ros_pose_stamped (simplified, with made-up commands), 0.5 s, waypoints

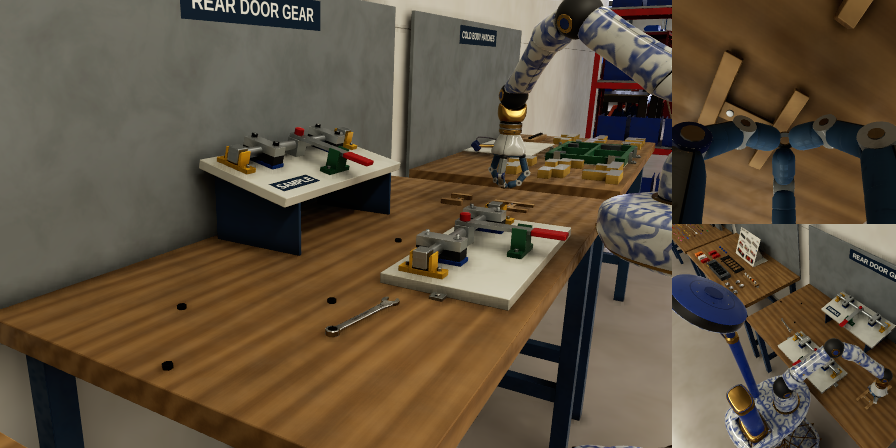R 512 -284 48, 1 0 -100, -1 -100 0, 10, tips 0 -12 133, 11 7 133, -12 7 133. Base. Camera 87 1317 376, 50 -82 -26, -85 -52 0
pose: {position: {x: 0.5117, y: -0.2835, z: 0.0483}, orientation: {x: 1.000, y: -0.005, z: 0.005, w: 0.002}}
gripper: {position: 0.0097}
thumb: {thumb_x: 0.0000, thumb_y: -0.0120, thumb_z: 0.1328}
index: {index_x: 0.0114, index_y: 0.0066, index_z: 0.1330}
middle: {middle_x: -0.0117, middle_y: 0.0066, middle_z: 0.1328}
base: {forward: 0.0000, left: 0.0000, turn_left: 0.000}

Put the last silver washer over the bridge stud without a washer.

pose: {position: {x: 0.5022, y: -0.1721, z: 0.0783}, orientation: {x: 1.000, y: -0.012, z: 0.002, w: 0.003}}
gripper: {position: 0.0000}
thumb: {thumb_x: 0.0000, thumb_y: -0.0088, thumb_z: 0.1305}
index: {index_x: 0.0063, index_y: 0.0037, index_z: 0.1296}
middle: {middle_x: -0.0066, middle_y: 0.0037, middle_z: 0.1295}
base: {forward: -0.0001, left: -0.0003, turn_left: 0.000}
